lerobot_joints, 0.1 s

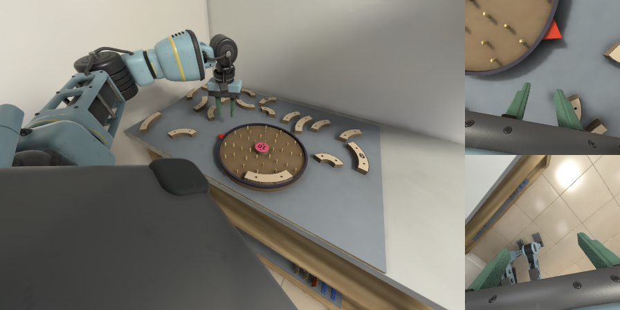R joints 154 74 -91 129 -67 105 -112, 376 -328 181, 0 0 -100, -17 -99 0, 110. L joints 133 73 -92 90 -88 94 -124, 516 503 75, 1 -1 -100, -64 77 -1, 39. Torso joints 266. Base. Head 52 47. Camera 205 63 406, 42 54 -73, 79 -62 0
{"right_j1.pos": 153.6, "right_j2.pos": 73.5, "right_j3.pos": -91.2, "right_j4.pos": 128.6, "right_j5.pos": -67.3, "right_j6.pos": 104.6, "right_j7.pos": -112.4, "right_grip.pos": 100, "left_j1.pos": 132.9, "left_j2.pos": 73.1, "left_j3.pos": -92.2, "left_j4.pos": 89.5, "left_j5.pos": -87.7, "left_j6.pos": 94.1, "left_j7.pos": -123.8, "left_grip.pos": 36, "t1.pos": 266.1, "forward.pos": 0.0, "left.pos": 0.0, "turn_left.pos": 0.0, "pan.pos": 52.0, "tilt.pos": 46.9}

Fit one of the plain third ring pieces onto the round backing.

{"right_j1.pos": 153.7, "right_j2.pos": 73.5, "right_j3.pos": -91.2, "right_j4.pos": 128.6, "right_j5.pos": -67.3, "right_j6.pos": 104.6, "right_j7.pos": -112.3, "right_grip.pos": 100, "left_j1.pos": 132.0, "left_j2.pos": 73.9, "left_j3.pos": -91.3, "left_j4.pos": 80.8, "left_j5.pos": -89.1, "left_j6.pos": 94.6, "left_j7.pos": -128.8, "left_grip.pos": 36, "t1.pos": 266.1, "forward.pos": 0.0, "left.pos": 0.0, "turn_left.pos": 0.0, "pan.pos": 52.0, "tilt.pos": 46.9}
